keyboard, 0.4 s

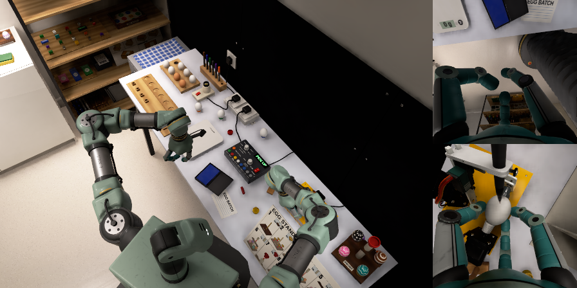R 339 1297 584, 47 86 -19, -78 32 -53, 34, tips 0 -44 147, 16 10 151, -10 7 147. L -134 1095 716, 0 100 0, 83 0 -56, 10, tips 0 0 147, 16 -10 109, -16 -10 108. Base. Camera 1362, 0 81 58, 100 0 0

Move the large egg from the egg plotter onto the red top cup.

R> a16 r15 s12 k3 j5 x15
